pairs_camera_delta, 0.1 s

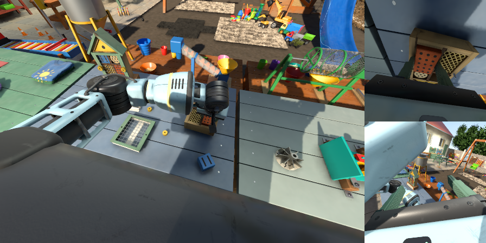R 156 -139 67, -61 -61 50, 70 -72 -2, 110. L 126 -19 566, 11 27 96, -94 -27 18, 52. Base. Head 15 56. Camera 530, 0 -56 -83

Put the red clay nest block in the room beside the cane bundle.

R: position x=+0 y=+0 z=+0 | L: position x=+0 y=+1 z=+1 grip=-11 | base forward=+0 left=+0 turn_left=+0.0 | head pan=+0.0 tilt=-0.1
